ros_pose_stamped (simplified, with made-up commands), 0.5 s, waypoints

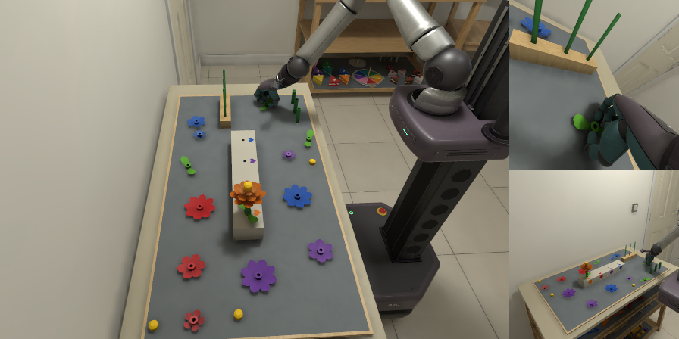R 511 -324 6, 0 0 -100, 77 -64 1, 11, tips 17 28 107, 18 65 108, 6 44 74, -10 40 66, -21 39 60. Base. Camera 646 812 819, -6 -69 -72, -100 6 2
pose: {position: {x: 0.5105, y: -0.3244, z: 0.0062}, orientation: {x: 0.906, y: 0.423, z: 0.001, w: 0.003}}
gripper: {position: 0.0115}
thumb: {thumb_x: 0.0171, thumb_y: 0.0280, thumb_z: 0.1065}
index: {index_x: 0.0176, index_y: 0.0655, index_z: 0.1076}
middle: {middle_x: 0.0062, middle_y: 0.0435, middle_z: 0.0741}
ring: {ring_x: -0.0099, ring_y: 0.0399, ring_z: 0.0662}
little: {little_x: -0.0214, little_y: 0.0391, little_z: 0.0596}
base: {forward: 0.0000, left: 0.0000, turn_left: 0.000}

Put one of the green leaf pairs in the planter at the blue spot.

gripper: {position: 0.0064}
thumb: {thumb_x: 0.0170, thumb_y: 0.0292, thumb_z: 0.1067}
index: {index_x: 0.0178, index_y: 0.0613, index_z: 0.1079}
middle: {middle_x: 0.0059, middle_y: 0.0436, middle_z: 0.0747}
ring: {ring_x: -0.0099, ring_y: 0.0400, ring_z: 0.0668}
little: {little_x: -0.0212, little_y: 0.0391, little_z: 0.0601}
base: {forward: -0.0001, left: 0.0001, turn_left: 0.000}
